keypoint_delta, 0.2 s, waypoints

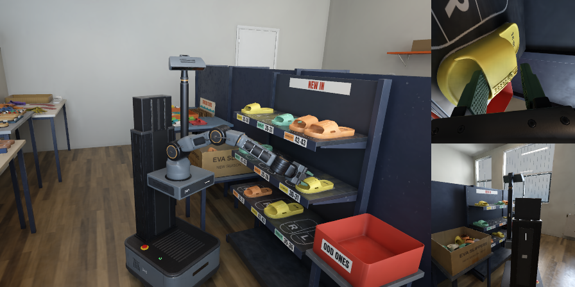R 463 532 1278, 81 47 34, 43 -88 18, 46. Base. Camera 1375, 1 27 96, 100 -3 0

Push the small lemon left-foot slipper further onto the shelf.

R508501504502497500501496499 B500500500
